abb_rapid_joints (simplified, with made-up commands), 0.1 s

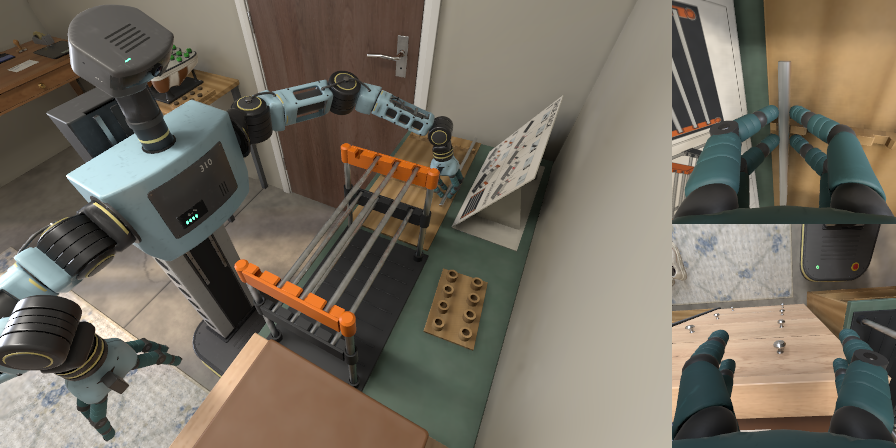R joints 139 96 -113 135 -75 111 133, 302 -340 255, 0 0 -100, 0 100 0, 112, tips 19 -66 131, 19 66 131, -19 66 131, -19 -66 131. L joints 82 71 -105 59 103 -55 -13, 512 586 31, 26 1 -97, -96 -5 -26, 10, tips 18 13 131, 19 -13 131, -19 -13 132, -19 14 131. Torso joints 620. Base. Camera 707 -274 835, -41 52 -75, 83 55 -7
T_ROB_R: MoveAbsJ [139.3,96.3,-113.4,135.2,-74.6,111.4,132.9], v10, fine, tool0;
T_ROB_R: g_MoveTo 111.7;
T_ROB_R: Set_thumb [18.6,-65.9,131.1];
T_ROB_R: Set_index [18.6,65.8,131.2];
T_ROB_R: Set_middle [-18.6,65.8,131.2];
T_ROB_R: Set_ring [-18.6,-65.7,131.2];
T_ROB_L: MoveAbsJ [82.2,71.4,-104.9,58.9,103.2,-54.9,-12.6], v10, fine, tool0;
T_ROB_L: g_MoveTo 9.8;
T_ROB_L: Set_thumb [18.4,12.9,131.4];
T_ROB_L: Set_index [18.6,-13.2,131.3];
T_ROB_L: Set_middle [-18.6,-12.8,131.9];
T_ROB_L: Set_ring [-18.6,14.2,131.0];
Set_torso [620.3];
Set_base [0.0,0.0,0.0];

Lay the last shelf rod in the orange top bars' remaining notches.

T_ROB_R: Set_thumb [18.6,-65.8,131.2];
T_ROB_R: Set_index [18.6,65.7,131.2];
T_ROB_R: Set_middle [-18.6,65.7,131.2];
T_ROB_L: g_MoveTo 0.0;
T_ROB_L: Set_thumb [18.4,12.9,130.4];
T_ROB_L: Set_index [18.6,-12.2,131.3];
T_ROB_L: Set_middle [-18.6,-12.3,130.6];
T_ROB_L: Set_ring [-18.6,9.2,131.0];
Set_base [0.1,-0.1,0.0];
